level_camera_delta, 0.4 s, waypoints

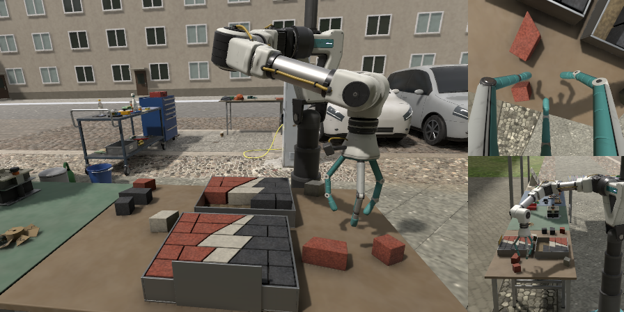R 283 318 563, -1 100 1, 29 0 96, 72, tips 0 -43 200, 36 21 200, -36 21 200. Base. Camera 404, -1 28 96, 100 2 0

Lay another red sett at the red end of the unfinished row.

R568515442500486500499t500501500i500500500m500500500 B500500500
